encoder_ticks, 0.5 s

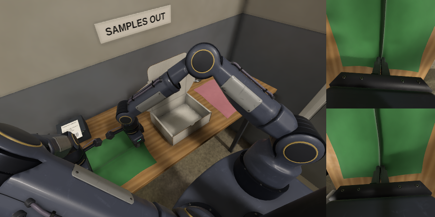R joints -29 70 13 73 -35 56 -30, 466 130 13, 0 0 -100, 100 0 0, 2. L joints 19 39 -1 98 -30 40 -87, 465 349 13, 0 0 -100, -100 -1 0, 2. Torso joints 518. Base. Camera 69 224 650, 58 -37 -73, -58 -81 -5
1713,2841,2197,2880,1648,2682,1705,2,2263,2486,2042,3159,1712,2508,1059,2,518,0,0,2048

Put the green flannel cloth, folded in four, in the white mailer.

1705,2782,2218,2835,1674,2780,1670,4,2245,2419,2071,3110,1745,2631,1036,4,518,0,0,2048
